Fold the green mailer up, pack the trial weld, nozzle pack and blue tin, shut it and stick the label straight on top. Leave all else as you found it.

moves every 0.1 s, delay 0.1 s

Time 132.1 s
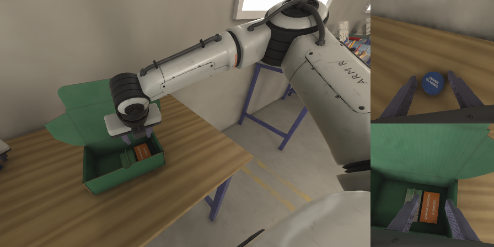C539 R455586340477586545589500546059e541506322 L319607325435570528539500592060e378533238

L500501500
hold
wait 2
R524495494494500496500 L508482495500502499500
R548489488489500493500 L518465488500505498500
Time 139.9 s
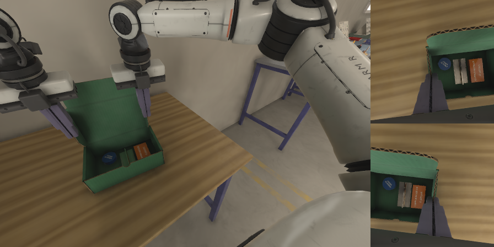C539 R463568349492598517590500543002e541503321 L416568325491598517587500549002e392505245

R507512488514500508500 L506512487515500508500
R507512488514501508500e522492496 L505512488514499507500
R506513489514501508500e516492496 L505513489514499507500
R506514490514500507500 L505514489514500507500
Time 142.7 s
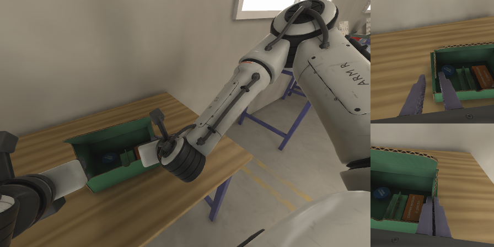C539 R469586338462556574590502544002e547506323 L422578306464562570587495549030e381503230

L473471513497479478506
L483467524497479480500
L486466528497478480504
L488466530497478480500e513487519
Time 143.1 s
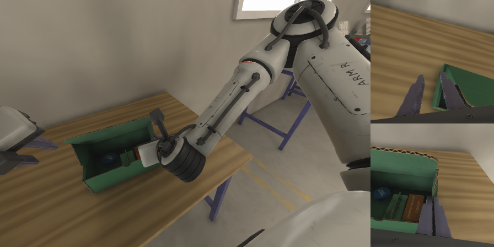C539 R469586338462556574590502544002e547506323 L408564309470578555559470575036e377503218

L492468530497478480516
L507475526497479480500
L524485522497479480522
L538491520498479480500
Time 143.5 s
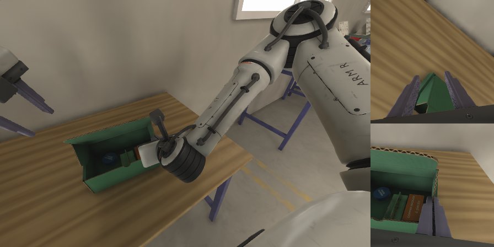C539 R470586338462556574590502544002e547507323 L406551321480589541520463591055e384498228

L546495519498479480522
L549497519498479480500
L549498517498480480512e520500522
L542503509499484483500e512500513
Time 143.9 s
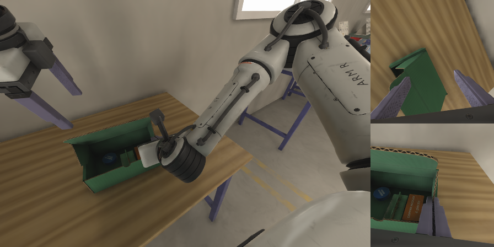C539 R469586338462556574590502544002e547507323 L425548330497595532479468592098e394497242

L534510500499488487500
L522518493496494492500
L511524490494498495500
L505529492493500495500
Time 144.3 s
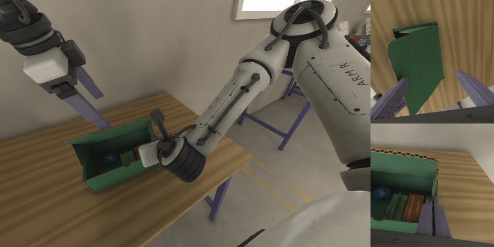C539 R470586338462556574590502544002e547507323 L440551331509595530456477587110e397498246

L502532495492501495500
L500533498492500496500
L500530498492500497500
L506521486490500495500
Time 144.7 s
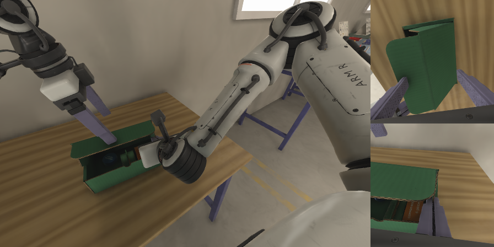C539 R470586338462555574590503544002e547507323 L442564328517597516455493589110e396505250

L513513474486501493500
L510501479483501491500
L504493491481500491500
L501493498488500494500
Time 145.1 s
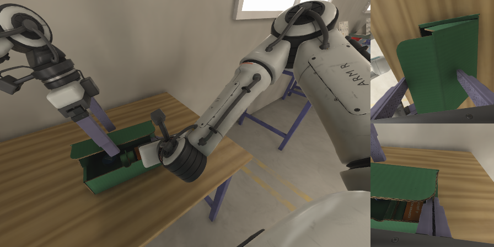C539 R470586338462557573589503545002e548507323 L446569320527596496455517588110e398511254

hold
hold
L499500500500500500500
hold
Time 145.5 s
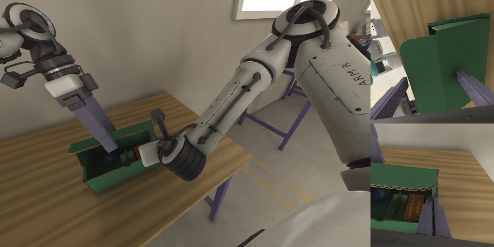C539 R469586338462556573589503545002e548507323 L446567319532593486457528586110e402513258

hold
R500500500501500500528
hold
hold
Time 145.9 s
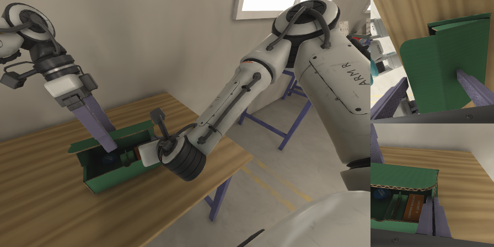C539 R469586338462557573589503545002e548507323 L446567319533593485457529585110e402513258

hold
R502498497
R511488485496500498500
R522479477491499496500e529476488
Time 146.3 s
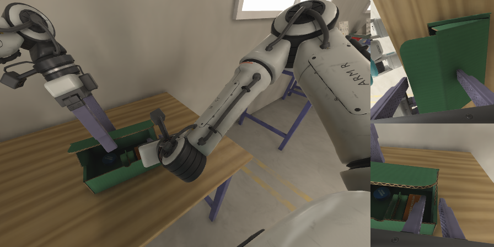C539 R470586337462556573589503545030e547506323 L446567320533593486457528586110e402513258

R531486494487498499500e562483487
R535498518484497503492e588504485
R523505534481497504500e582527489
R503506542480496505481e553537495
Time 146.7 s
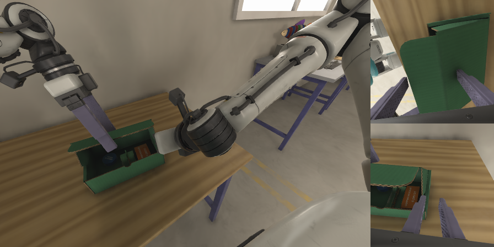C539 R480580334461567563589508546030e573501318 L446567320533593486457528586110e402513258

R486507547481496505500e517526503
R476506548483496504489
R468505545484496504500
R465506543485496504500
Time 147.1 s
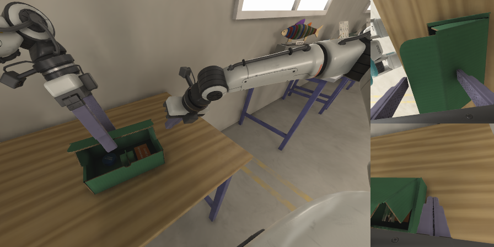C539 R478583356452580537584530545000e583512318 L446567320532594486457528586110e402512258

R459510533485494503500
R451514518484493501500
R447516505484493500500
R448516496486493500500
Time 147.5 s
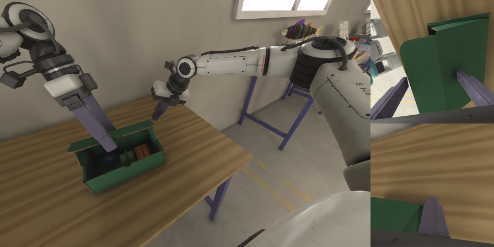C539 R461587371447584512579544542000e562521327 L446567320532594486457528586110e402512258

R450516488488494499500
R450516476491495498500e440515492
R450516468493495497500e442511486
R452516466494495496500
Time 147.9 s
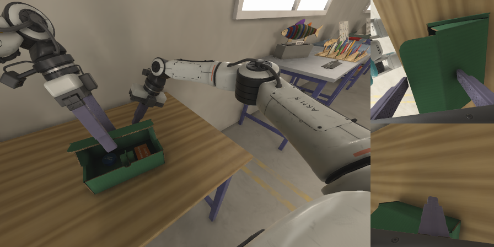C539 R439594366447584491576552540000e534531327 L446567320532594486457528586110e402512258

R460513471496497497500
R479508484498499499500
R495501497
hold
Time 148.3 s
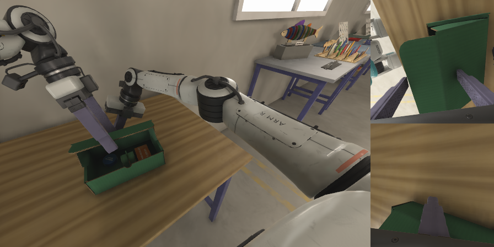C539 R423600355451586482576551540000e514537320 L446568320533593486457528586110e402513258

hold
R500500500
hold
R504500493 L502505500499499499500
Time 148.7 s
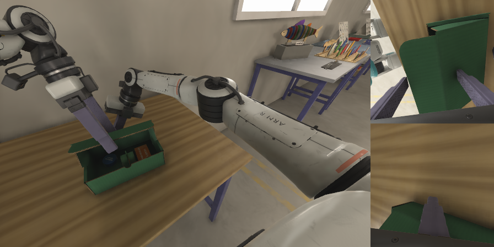C539 R423600355451585482576552540000e514537320 L446568320532594486457528586110e402513258

R509500484500499500500 L502510501498498499500
R508500486 L501511504502498501500
L498510507508499505500
L495509507511499506497
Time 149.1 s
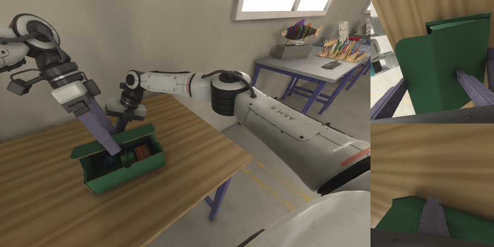C539 R425600350451585482575552541000e522535324 L446571321532594489454526585110e401514258

L495509507510499505500
L496510506509500505500
L496510506509500505500
L496511505509500505490
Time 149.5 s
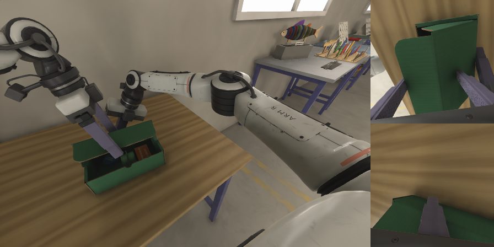C539 R425600351451585482575552541000e522535324 L445574323523597504453508588108e396512254

L495512506510500506488
L497514503509500505500
L497515503508500505490
L497515503507500505490
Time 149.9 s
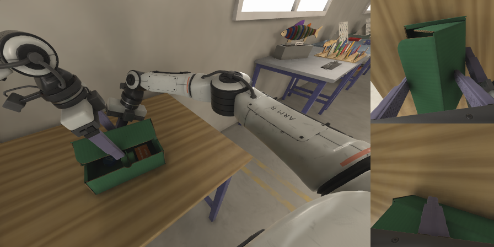C539 R425600350451585482575552541000e522535324 L444576325514596522453487587095e392509249

L498517501506500504490
L498517501506500504500
L499519500505500503493e499499498
L498519502503500502500
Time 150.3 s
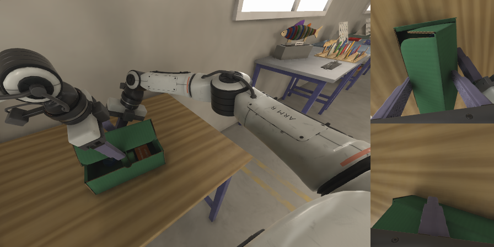C539 R425600350451585482575552541000e522535324 L443579326506593536455470584086e391507246

L497521503500500500500
L497520502494499497500
L499519499488499494500
L500520497482500491508
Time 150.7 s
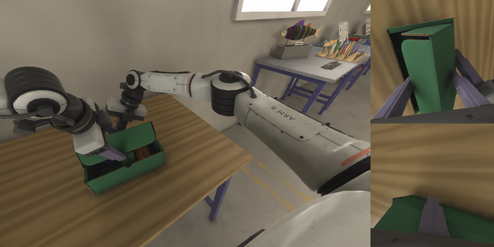C539 R425600351451585482575552541000e522535324 L442583329503591541456464582084e390507245

L501520495479500489510
L503517494481500489506
L505514491484500491518
L504512492487500493500
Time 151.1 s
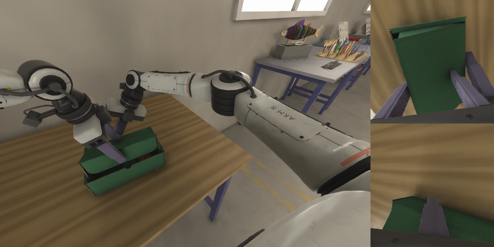C539 R425600350451585482575552541000e522535324 L442587328514597522453486587083e392513250

L503513492489499494515
L503515492491500495500
L503514494493500496500
L502510495
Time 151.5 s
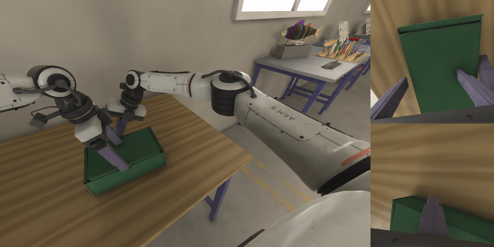C539 R425600350451585482575552541000e522535324 L444591325521597509453502588111e394518253

L502508495
L501509496
hold
hold
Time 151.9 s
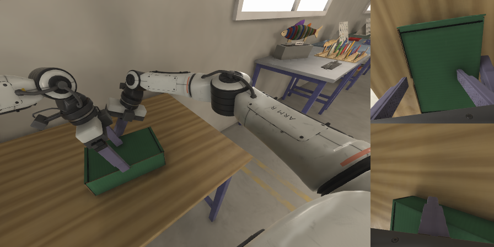C539 R425600350451585482575552541000e522535324 L444592325522597508452503588110e394519254

R510490510505503500500 L502494493499500500500
R520478519510505500500 L503480492502502502490
R529468518511505499500e536467508 L501467495506507504500
R532466511509503497500e534465503 L496465496507512505473
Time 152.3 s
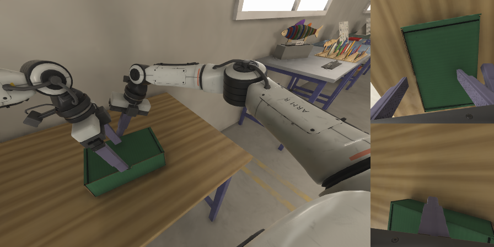C539 R431594355451587492577548542000e529530326 L445586323519597511455499589110e393516252

R531467498506502496500 L486474495507519505500
R528469484503501497500 L478485493506525506460
R524469471 L474493492505527506473e487499485
R523470461 L472497492505527507477
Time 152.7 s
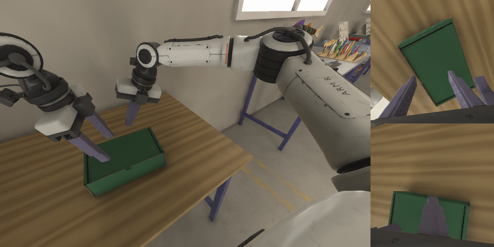C539 R444579352454589502580541543000e544516326 L438576320515597516485486598066e389511246

R522471458 L472499491505527507500
R520473461e524479491 L472501491505527507482
R512483476 L471501491505527507500
R504495491 L472501491505527508490
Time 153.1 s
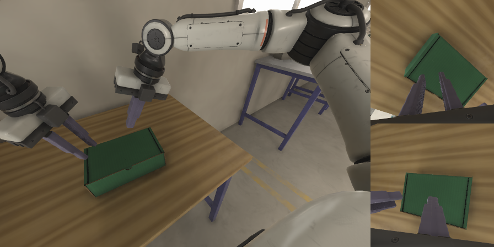C539 R453567335454589502580541543000e558506323 L425576316513597519528478594030e382513238

L472501492505527508500
L472499492504527508500
L471498491504527508500
L473496491504526508500
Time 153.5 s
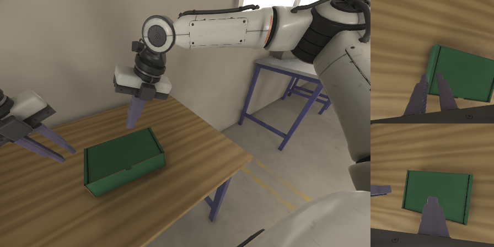C539 R453567334454589501580541543000e559505322 L413576313510597521565478572020e377516230

L476489493503522508500e495496485
L481478494502518507500
L490461497501510504500
L497452499500503501500
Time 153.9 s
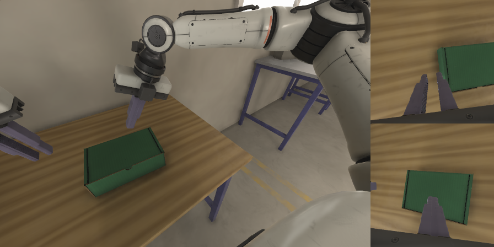C539 R453567334454589501580541543000e558505322 L403569310507597523586482547020e374515224

L501467500
L501489500
L500500500500500500500
hold
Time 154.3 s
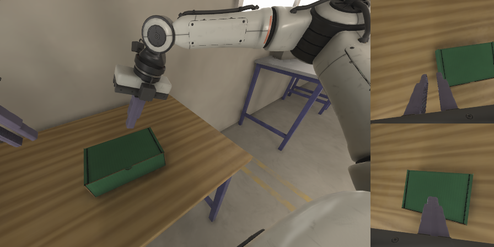C539 R453567334454589501580541543000e558505322 L403557310507597523587483547020e376510225

hold
B500500504
B500500510
B500500517
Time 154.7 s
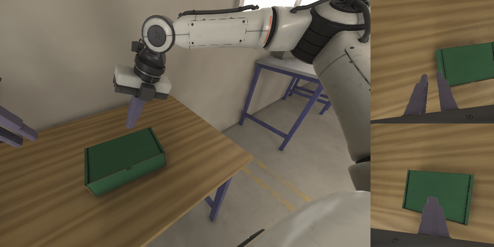C539 R453567334454589501580541543000e559505322 L403557310507597523587483546020e376510225

B500500523
R499500500 L499500500 B500500530
B500500536
R499500499 L499500499 B500500543
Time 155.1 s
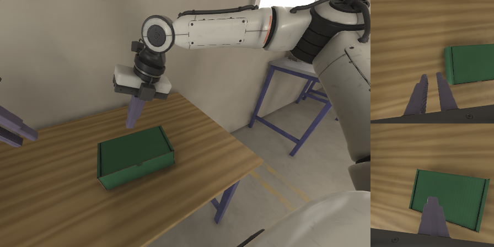C539 R453567334454589501580541543000e558505322 L403557310507597523587483546020e376510224

B500500548
B500500554
B500500559
B500500563
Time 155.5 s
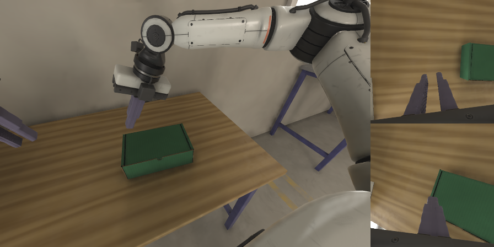C539 R453567334454589501580541543000e561505321 L403557309507597524587483546020e376510227

B500500567
B500500571
L499500499 B500500575
R499500500 B500500578
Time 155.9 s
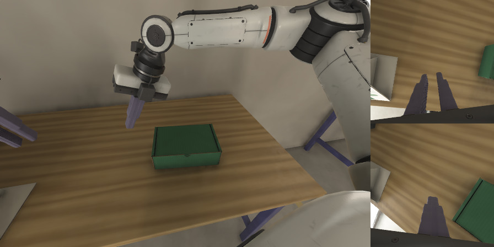C539 R453567334455589501580541543000e561505321 L403557309507597524587482546020e376510228

B500500580
B500500581
B500500582
B500500583
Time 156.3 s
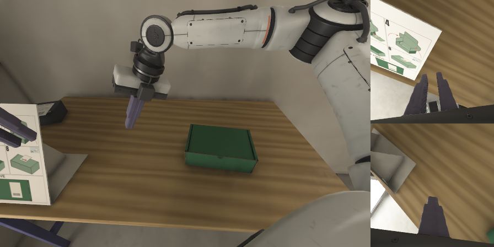C539 R453567334455589501581541543000e561505321 L403557309507597524587482546020e376510228

B500500583
B500500582
B500500580
B500500579
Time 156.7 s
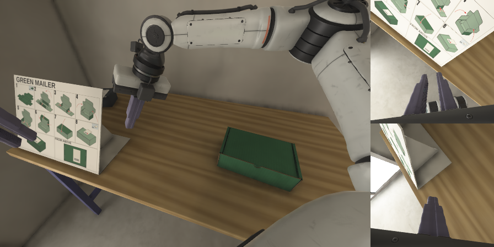C539 R453567334455589501581541543000e561505321 L403557309507597524587482546020e376510228

B500500577
B500500574
B500500570
B500500566
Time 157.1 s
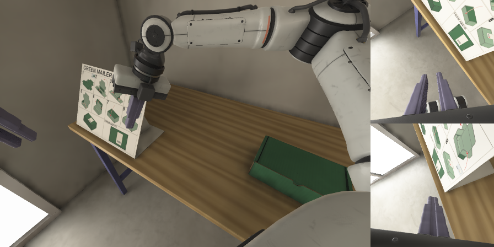C539 R453567334455589501581541543000e561505321 L403557309507597524587482546020e376510227

B500500562
B500500557
R501499500 L501500501 B500500551
B500500546
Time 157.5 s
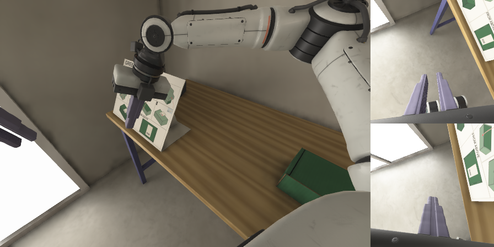C539 R453567334455589501581541543000e560505321 L403557309507597524587482546020e376510226

R501500500 B500500541
B500500534
B500500527
B500500521
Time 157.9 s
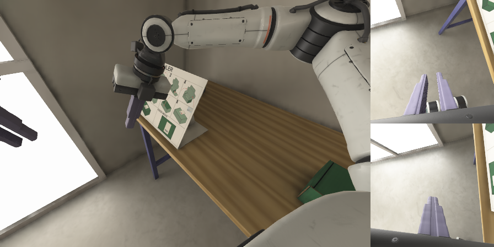C539 R453567334455589501581541543000e559505322 L403557310507597524587482546020e376510226

B500500515
R501500501 L501500501 B500500508
B504500498
B516500483
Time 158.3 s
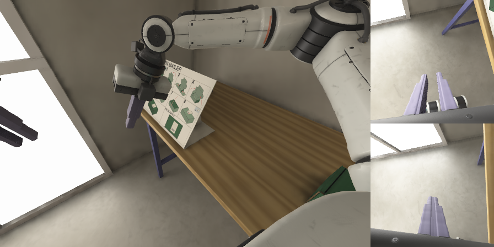C539 R453567334455589501580541543000e558505322 L403557310507597524587482546020e376510224

B532499466
R500502503 L500502503 B545498454
B550498450
B546499454
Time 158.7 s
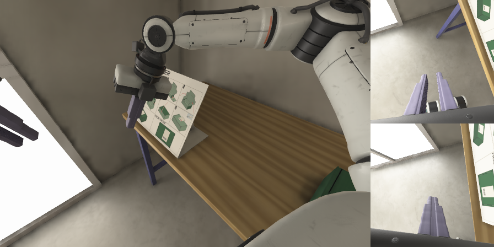C539 R453567334454589501581541543000e559505322 L403557310507597524587482546020e376510225

B534499465
B517499482
hold
R500498497 L500498497
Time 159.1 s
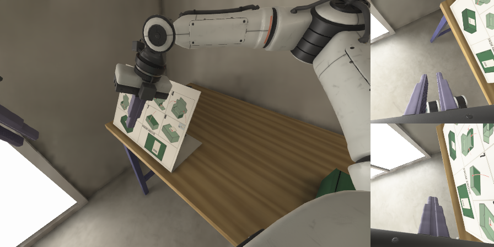C539 R453567334454589500580541543000e559505322 L403557310507597523587483547020e376510224

R499499498
L499501501
hold
hold
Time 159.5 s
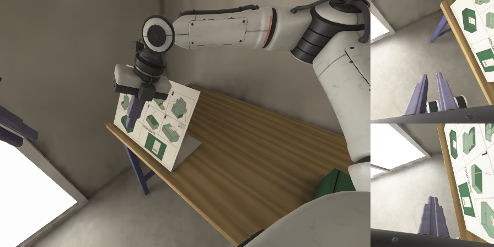C539 R453567334454589501580541543000e558505322 L403557310507597523587483546020e376510224

R501496502501499500510
R504476512508494502507
R509454524516489505508
R516450535519487505500e523491492
